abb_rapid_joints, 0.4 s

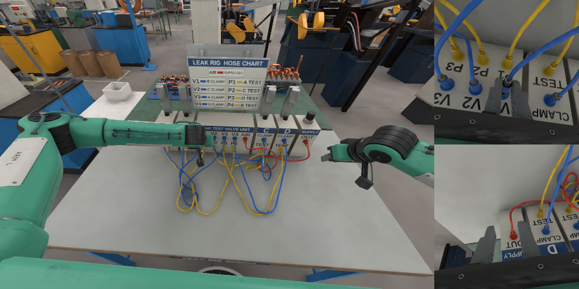R joints 48 77 -49 128 60 -74 49, 532 -379 1014, 50 0 -86, -1 100 0, 34. L joints 84 33 -101 108 40 -72 88, 654 109 941, 63 1 -78, -1 100 0, 14. Torso joints 668. Base. Camera 136 4 1461, 70 5 -71, 7 -100 0
T_ROB_R: MoveAbsJ [47.8,76.8,-49.1,127.6,60.0,-74.3,49.1], vmax, fine, tool0;
T_ROB_R: g_MoveTo 33.8;
T_ROB_L: MoveAbsJ [83.9,33.3,-101.5,107.7,40.1,-71.9,87.8], vmax, fine, tool0;
T_ROB_L: g_MoveTo 13.7;
Set_torso [667.6];
Set_base [0.0,0.0,0.0];

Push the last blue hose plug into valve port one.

T_ROB_L: MoveAbsJ [83.9,33.3,-101.3,107.3,40.2,-71.7,87.6], vmax, fine, tool0;
T_ROB_L: g_MoveTo 0.0;
